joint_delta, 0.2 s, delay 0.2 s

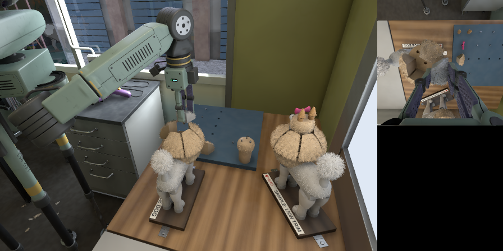R joints 71 109 -66 96 -68 110 -124, 667 -151 261, 1 -1 -100, 38 92 0, 34. Torso joints 620. Base. Camera 664 -747 631, 2 82 -57, 100 -7 -7

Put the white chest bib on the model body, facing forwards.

R509471480537477474510495 B500500500
